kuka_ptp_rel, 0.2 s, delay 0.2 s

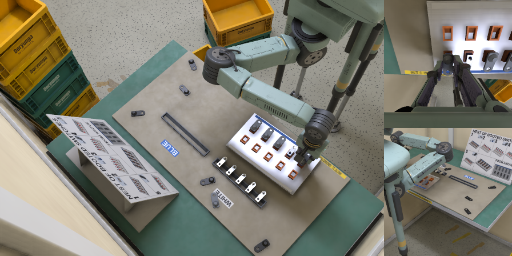R joints 28 108 -77 125 -68 90 99, 518 234 73, 0 0 -100, 1 -100 0, 22. Torso joints 618. Base. Camera 1084 375 1376, -27 -35 -90, -68 73 -8

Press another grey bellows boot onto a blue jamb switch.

PTP_REL {A1 -0.04, A2 -0.17, A3 -0.43, A4 0.23, A5 -0.39, A6 -0.31, A7 0.12}
GRIP(12.4)
